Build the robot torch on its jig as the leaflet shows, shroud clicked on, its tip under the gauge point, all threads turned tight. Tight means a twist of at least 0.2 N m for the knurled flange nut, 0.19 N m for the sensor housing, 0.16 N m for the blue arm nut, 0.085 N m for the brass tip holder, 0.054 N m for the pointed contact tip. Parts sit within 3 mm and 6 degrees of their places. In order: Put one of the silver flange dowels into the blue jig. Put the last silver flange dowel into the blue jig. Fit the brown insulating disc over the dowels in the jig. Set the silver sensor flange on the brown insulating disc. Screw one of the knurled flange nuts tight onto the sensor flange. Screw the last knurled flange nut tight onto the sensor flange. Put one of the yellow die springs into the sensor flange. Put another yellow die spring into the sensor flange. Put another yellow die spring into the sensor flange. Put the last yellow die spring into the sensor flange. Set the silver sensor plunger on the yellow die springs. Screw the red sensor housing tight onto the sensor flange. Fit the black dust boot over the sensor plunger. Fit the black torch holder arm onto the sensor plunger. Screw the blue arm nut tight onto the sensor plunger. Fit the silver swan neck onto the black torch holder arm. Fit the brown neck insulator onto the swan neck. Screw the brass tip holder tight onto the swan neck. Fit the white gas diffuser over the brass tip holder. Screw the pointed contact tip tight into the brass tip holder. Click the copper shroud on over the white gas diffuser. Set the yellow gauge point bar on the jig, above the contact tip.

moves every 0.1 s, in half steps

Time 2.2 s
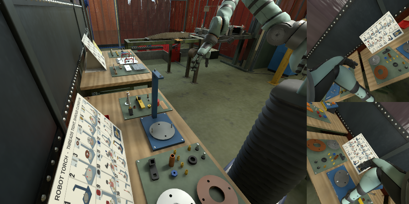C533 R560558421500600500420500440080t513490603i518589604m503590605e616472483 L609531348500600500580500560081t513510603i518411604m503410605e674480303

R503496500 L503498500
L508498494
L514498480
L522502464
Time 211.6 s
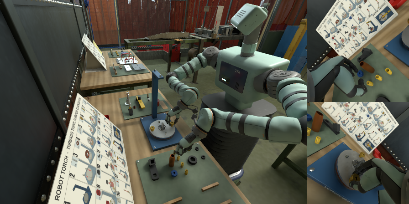C533 R531640411500600500402500481016t514525604i520553606m507555606e536602488 L537634353500600500587500550012t514478590i514444591m505463562e609562318

R502496504500494500500t500501500i500499500m500499500
R502496504500490500500t500499500i500501500m500501500
R503496503500482497500t500499500i500502500m500502500
R503498503500450497500t499499499i499502499m500502499e484478539
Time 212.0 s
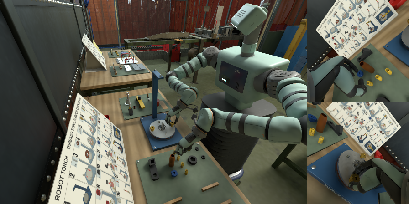C533 R531640411500600500403500476020t514523605i521555606m506556606e536601490 L537633353500600500587500550012t514478590i514444591m505463562e609562318

R500498503500416500500t499498500i499502500m500502500
R500496503498400499500t499493500i499507500m500506500
R502496504498396499500t499493500i500506500m499504500
R502496504496396499500t499496500i500504499
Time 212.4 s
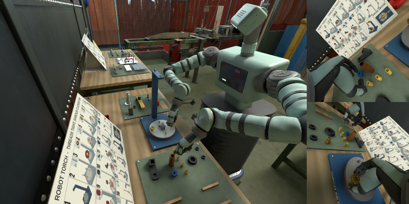C533 R531640411501600502444502417031t513518604i520561606m506561606e532594503 L537633353500600500587500550012t514478590i514444591m505463562e609562318

R502496501496402499500t499500500i500500499
R498494499496440499500i500499500
R498494499498480499500t500501500m500499500
hold
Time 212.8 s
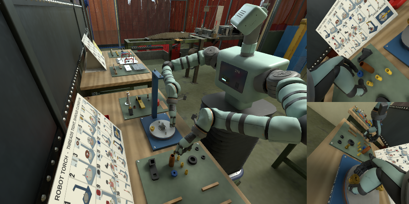C533 R531640411500600500486500401032t513517604i520561605m505562606e530588507 L537634353500600500587500550012t514478590i514444591m505463562e609562318

hold
R502498504498502499500t500503500i500497500m500497500
R502498504498504499500t500505500i500495500m500494500
R502498501500504500500i500495500
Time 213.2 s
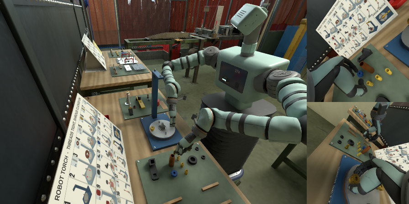C533 R531640411501600500486500401026t513519604i520559605m505558606e530588507 L537633353500600500587500550012t514478590i514444591m505463562e609562318

R502496501500504500500t500504500i500494500m500494500
R502496501500504500500t500504500i500494500m500499499
R502498501500508500500t500499500i500499500m500498499
R503498503500526500500t501511497i499494498m500493497
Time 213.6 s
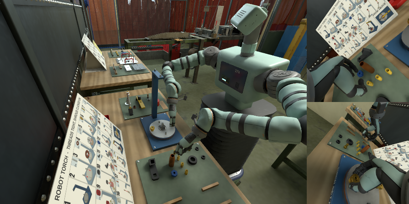C533 R531640411501600500481500402021t512522605i521555606m505556605e530589507 L537634353500600500587500550012t514478590i514444591m505463562e609562318

R503498503502542501500t502522492i498490496m499488495
R502496501500550503500t504528489i498486495m499485494
R502496501499552502500t504528488i498485494m499485493
R502496501500552500500t505528488i497484494m499485493
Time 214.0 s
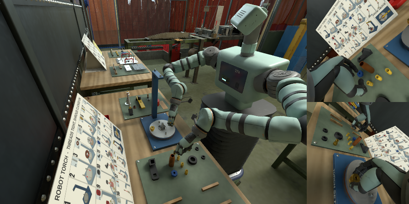C533 R531640411501600500448500415017t512524604i521554605m505554605e531593505 L537633353500600500587500550012t514478590i514444591m505463562e609562318

R502496501500552500500
R502496501500552500500t505528488m500485494
R502496501502552501500m501486494
R503496503502552501500e506510458
